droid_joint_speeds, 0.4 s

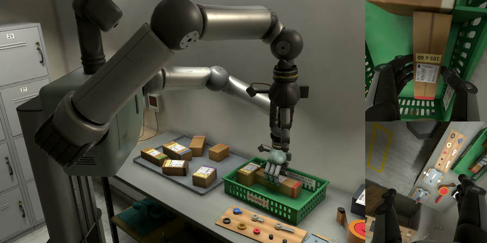R joints 134 0 -122 77 -71 50 72, 561 -1 477, 0 0 -100, 0 100 0, 126, tips 0 -75 145, 23 74 147, 0 74 147, -23 74 147. L joints 80 44 -113 55 -61 11 -19, 590 457 64, -1 0 -100, 57 82 -1, 52, tips 0 38 145, 23 -33 147, 0 -33 147, -23 -33 147. Torso joints 873. Base. Camera 479 -877 869, -19 91 -37, 98 18 -7

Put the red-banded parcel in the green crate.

[0.00, 0.00, 0.00, 0.00, 0.00, 0.00, 0.00, 0.00, 0.000, 0.000, 0.000, 0.000, 0.000, 0.000, 0.000, 0.000, 0.000, 0.000, 0.000, 0.000, -0.02, 0.01, 0.00, 0.00, 0.02, 0.00, -0.01, 0.70, 0.000, 0.000, 0.000, 0.000, 0.000, 0.000, 0.000, 0.000, 0.000, 0.000, 0.000, 0.000, 0.000, 0.000, 0.000, 0.000]
